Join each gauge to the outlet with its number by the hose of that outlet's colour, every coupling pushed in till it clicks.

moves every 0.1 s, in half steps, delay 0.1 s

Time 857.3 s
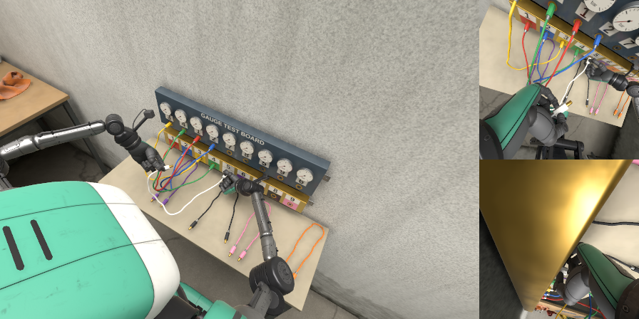C551 R501717407435506576498600491000t515539604i518562606m506545562r490543556l478542551e536674290 L448673371563547438501419441003t520465606i518440607m506455562r490456556l478458551e346631340

R516494519t507527479i508468474
R518494521
R518492521t508527478i508468477
R515494517
R515494515
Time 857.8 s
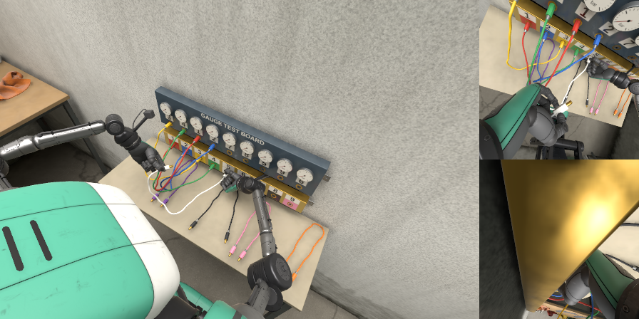C551 R502717409435506576498599490000t513540604i518563606m506545562r490543556l478542551e534673292 L448673371563547438501419441003t520465606i518440607m506455562r490456556l478458551e346631340

hold
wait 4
R511498509t505514491i504481491
R506500503t501500500i500499500
R504502500t500499500i500501500
R500502496t500499500
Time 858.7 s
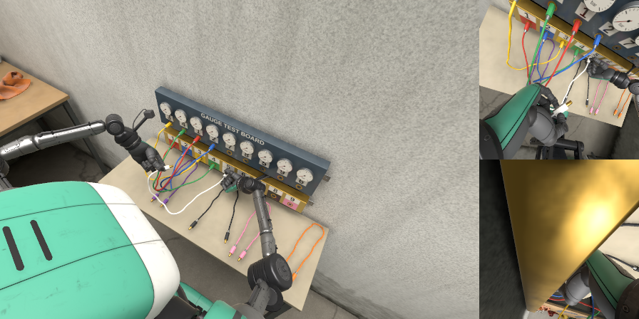C551 R502717409436506577498600491002t513538605i518565607m506545563r490543556l478542551e535673291 L449673372563547438501419441003t520465606i518440607m506455562r490456556l478458551e346630341

R497504492t500499499i500501499
R498502494t500498499i500502499
Rt501490501i499506500m500499504r500499504l501498502
R498500496t503488503i499504501m500499506l501498503e508496497
R498500478t504491502i500501501m500500506r500497504l500498506e522502480
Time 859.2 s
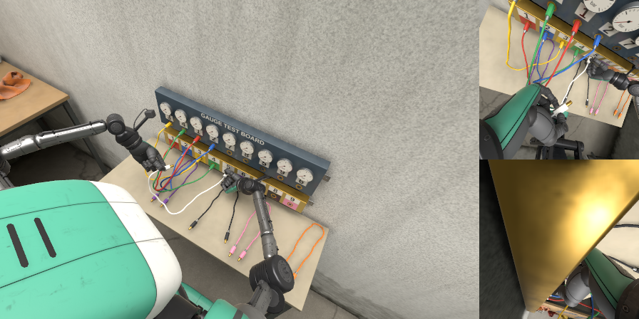C551 R502717408436506576498600491011t513531605i517569607m506544565r490542558l479541552e536674290 L449673372563547438501419441003t520465606i518440607m506455562r490456556l478458551e346631341

R496496456502498500500t503497501i500498501m500500506r500499505
R492492428502496498500t501500500m500500505r500499505l500499503
R489486411500494494500m500500504r500500504l501500502
R487474395499488490500t500501500l501500502
R486462385501480486500
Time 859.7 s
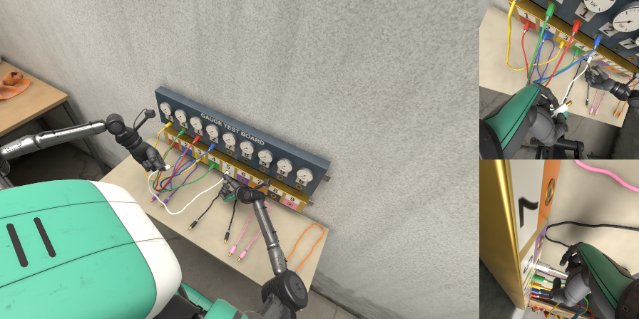C551 R500715393434508575501600491016t517525607i517568608m506544573r490540565l479539558e549676274 L449673372563547438501419441003t520465606i518440607m506455562r490456556l478458551e346630340

R486448385502472480500e565468430
R487438391502468476500e560456445
R490426404504464472500
R495420414506460469500
R500414428509456467500
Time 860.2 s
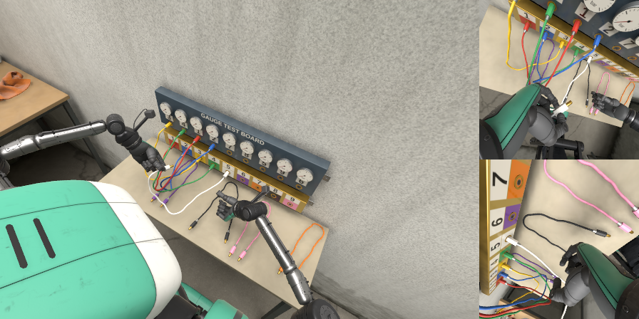C551 R495701364420522556524597496015t517526607i517568608m506544574r490540566l479539559e563666260 L449674371563546438501419441003t520465606i518440607m506455562r490456556l478458551e346630340

R505412437511456467500
R508418449513460469500
R511424459514464473500
R511434469512470477500 Lt500490496i502510494
R510444477512476481500
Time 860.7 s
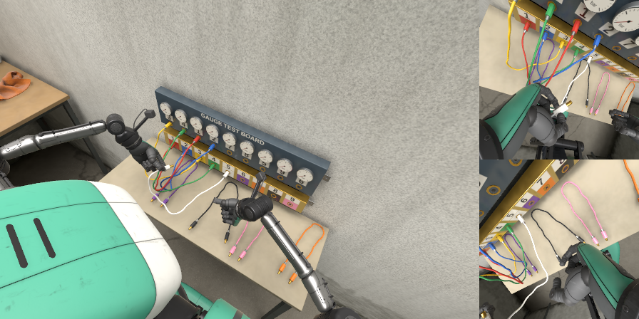C551 R497680348414542530548586519015t517526607i517568608m506544574r490540566l479539559e569654257 L449673372563547438501419441003t520465606i518440607m506455562r490456556l478458551e346630340

R509458485511480487500
R507470489507486491500
R506482496504492496500
R502492498
hold
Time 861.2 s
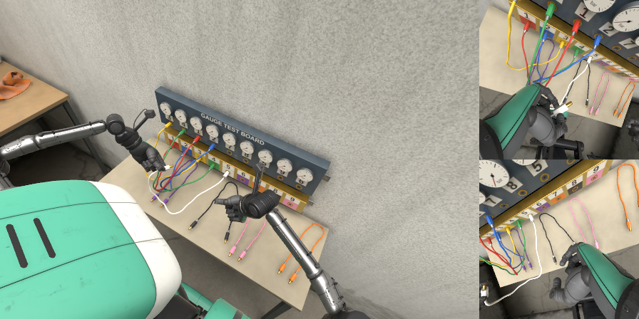C551 R498674346415547524552580529015t517526607i517568608m506544574r490540566l479539559e570651257 L449673372563547438501419441003t519465606i518440607m506455562r490456556l478458551e346630340

R500500500500500500500
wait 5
B500495500
B500485500
B500473500
B500462500
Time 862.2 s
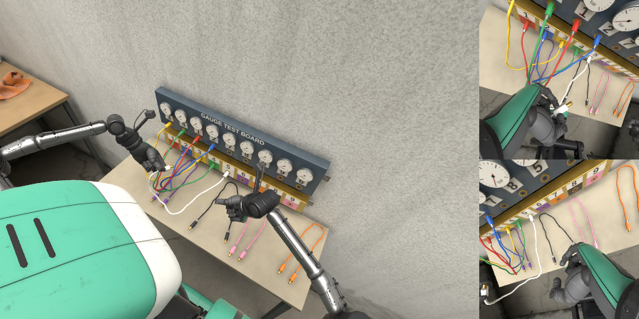C551 R500674345415547523553580529015t517526607i517568608m506544574r490540566l479539559e574651254 L450674371563546438501419441003t519465606i518440607m506455562r490456556l478458551e350630338

B500453500
B500447500
B500443500
B500443500
B499444500
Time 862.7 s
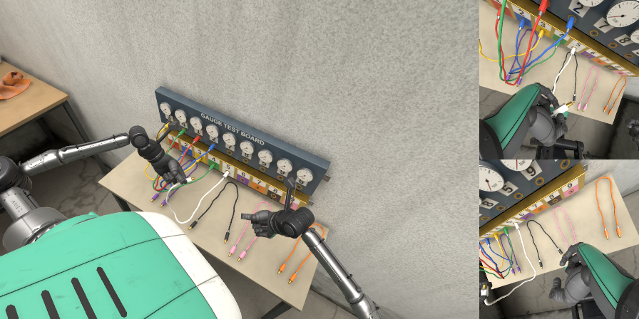C551 R524674331415547523552580529015t517526607i517568608m506544574r490540566l479539559e598651240 L474673357563547438501419441003t519465606i518440607m506455562r490456556l478458551e374630324

B499449500
B500455500
B500465500
Lt502490495 B500475500
B500487500
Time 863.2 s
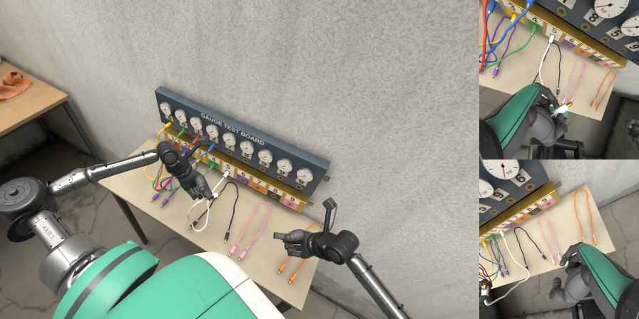C551 R545674319415546524552581529015t517526607i517568608m506544574r490540566l479539559e616651229 L495673345563547438502419441003t519465606i518440607m506455562r490456556l478458551e392630314

hold
hold
hold
hold
hold
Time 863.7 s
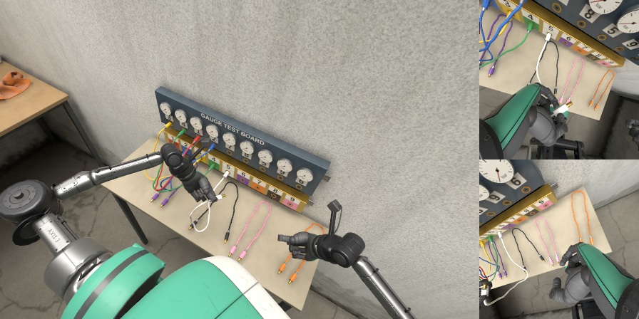C551 R545674318415547523552580529015t517526607i517568608m506544574r490540566l479539559e617651229 L495674344563546438501419441003t519465606i518440607m506455562r490456556l478458551e393630313

hold
hold
hold
hold
hold
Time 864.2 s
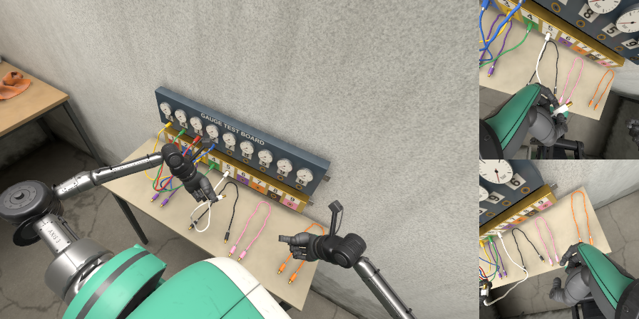C551 R545674318415547523552580529015t517526607i517568608m506544574r490540566l479539559e617651229 L496673344563547438501419441003t519465606i518440607m506455562r490456556l478458551e393630313

hold
hold
hold
hold
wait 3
R499494516 L508498503502490502500
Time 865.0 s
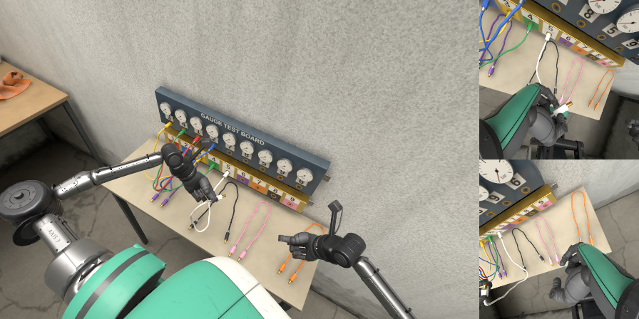C551 R545674318415547523552580529015t517526607i517568608m506544574r490540566l479539559e617651229 L496673344563547438501419441003t519465606i518440607m506455562r490456556l478458551e393630313

R501492532 L517496509502480506500
R505496536500498500500 L531494515503468508500
R512504529 L544492522505460510500
R511504517 L561488529505450514500
L571488532503444516500
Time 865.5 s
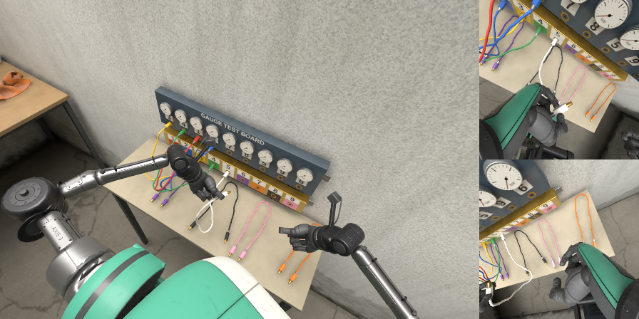C551 R547673325415547523552580529015t517526607i517568608m506544574r490540566l479539559e615652234 L503673349573553456521422441003t519465606i518440607m506455562r490456556l478458551e398631319

L575492538501442516500t502488494i502511494
L574502540499444516500t502489495
L566520543499452514500
L556540542499462510500t503486493i503513492e574504546
L539552537498474506500t502483491i503515491
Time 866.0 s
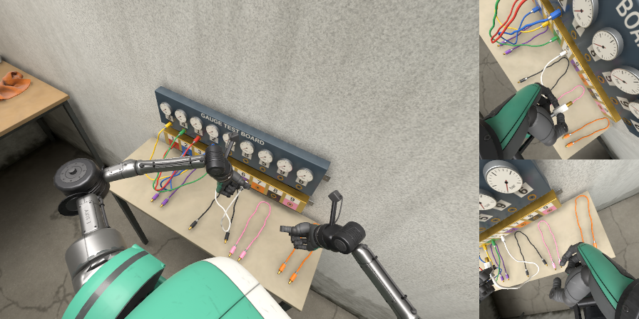C551 R547673325415547523552580529015t517526607i517568608m506544574r490540566l479539559e615652235 L521675360576564491556428459003t520465606i518440607m506455562r490456556l478458551e419632335

L527550532500484504500t503481489i503518488
L516544525500492502500t503480488i502520486
L509536517t504478486i504522484
L505520510t502479488i504520487
Lt501483491i503516490m500499499r500500499l500500499
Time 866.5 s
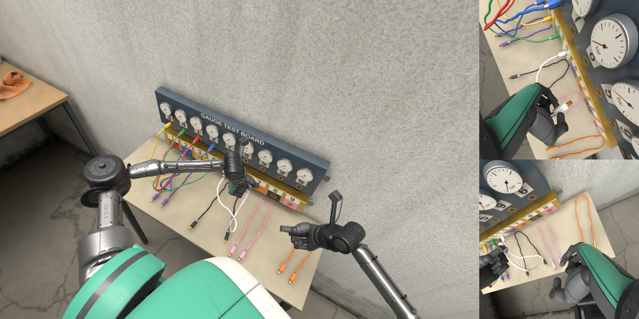C551 R547673325415547523552580529015t517526607i517568608m506544574r490540566l479539559e615652235 L527686367575566499561429465001t521464605i518441606m506455562r490456556l478458551e425635338

L500500498t501488494i503512493r500500498
Lt501491496i501510494r500500499
Li499511494
Li499511493m500501501r500500501l501500501
Li502510495
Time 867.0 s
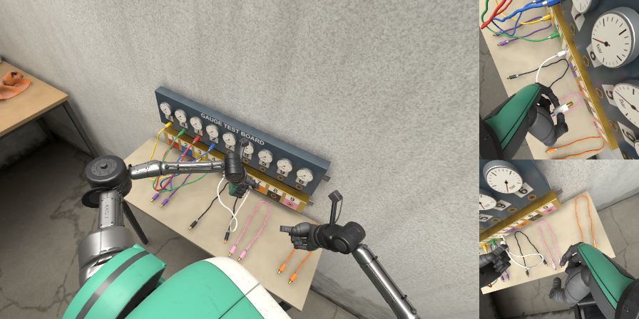C551 R547673325415547523552580529015t517526607i517568608m506544574r490540566l479539559e615652235 L527687367575566499561429465003t520465606i518440607m506454562r490456555l478458550e425635338

hold
L500498500
hold
hold
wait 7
L509500515502504500500
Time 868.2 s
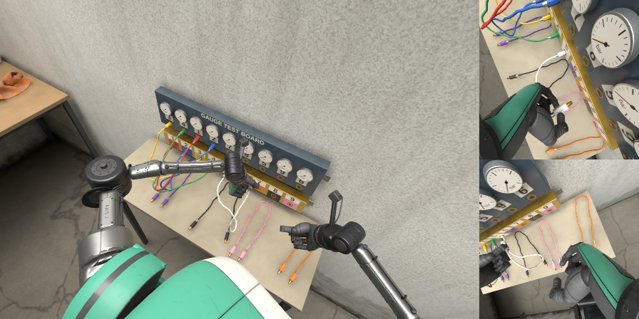C551 R547673325415547523552580529015t517526607i517568608m506544574r490540566l479539559e615652235 L527686367575566499561429465003t520465606i518440607m506455562r490456556l478458550e425635338

L517500533504510498500
R500500500 L521502540504512498500
L519502539504512498500
L517500533504512498500
L514500529504512498500
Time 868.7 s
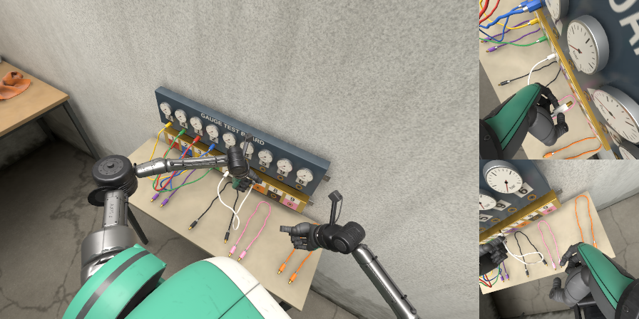C551 R547674325415547523552580529015t517526607i517568608m506544574r490540566l479539559e615652235 L532687376576564493556429457003t520465606i518440607m506455562r490456556l478458550e430636340

L512500525504508498500
L512498519
L509498513
L505498510
L502500506e504490502
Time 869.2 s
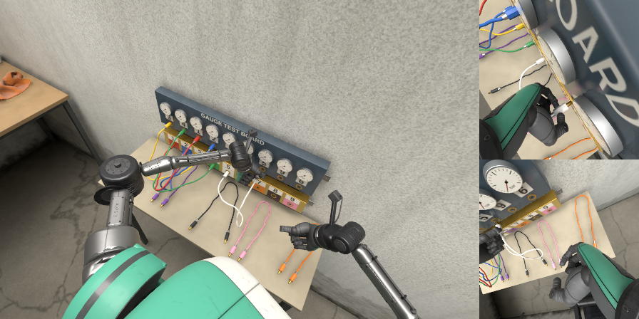C551 R547674325415547523552580529015t517526607i517568608m506544574r490540566l479539559e615652235 L535687380577564491553429454003t520465606i518440607m506455562r490456556l478458550e433637341

L502500504e504490502
L502498506e506496502
L502500506
hold
hold
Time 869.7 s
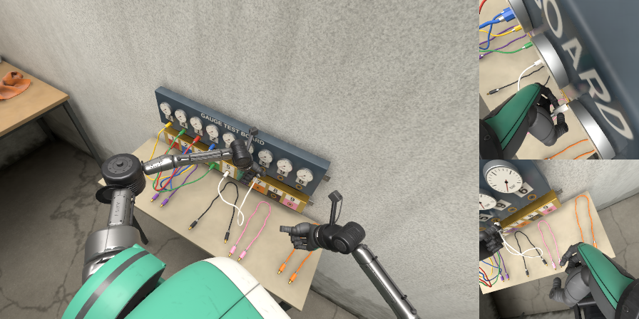C551 R547673325415547523552580529015t517526607i517568608m506544574r490540566l479539559e615652234 L536687381577564491553429454003t520465606i518440607m506455562r490456556l478458550e434636341

Lt502488494i503513492
Lt502485493i503515491
Lt502483491i502517488
Lt502481490i501520486
Lt503479488i503521485
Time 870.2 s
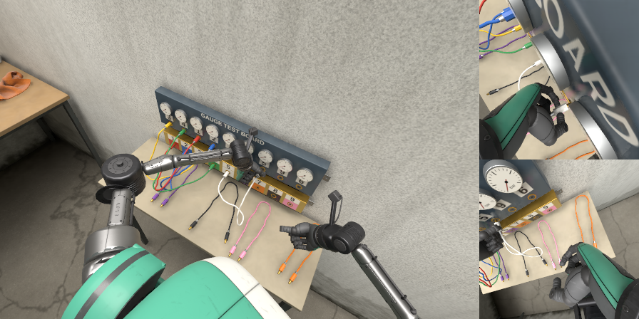C551 R547673325415547523552580529015t517526607i517568608m506544574r490540566l479539559e615652234 L535687382577564491554429454002t520465605i519440607m506455562r490456556l478458550e434636341

Lt503483491i503517489
Lt502487494i502513492m500499499r500500499l500500499
Lt502491496i502510494
Lt502490496i502511494
Lt502487494i502514491m500500501l500500501
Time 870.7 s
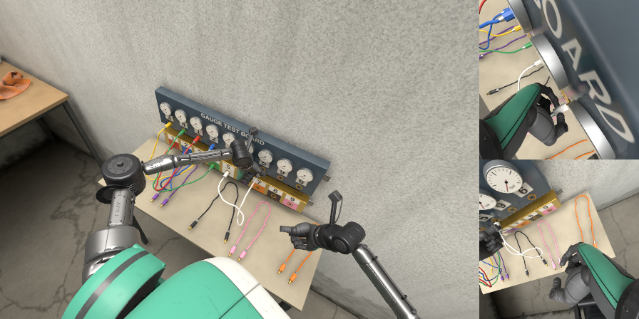C551 R547673325415547523552580529015t517526607i517568608m506544574r490540566l479539559e615652234 L535687382577564491554429454003t520465606i519440607m506454561r490456555l478458550e434636341

Lt502489495i502512493
Lt502484492i503515490m500501501r500500501
L502500506t502483491i503516489
L507498509t502480489i502519486
L509496511t503477486i504522484
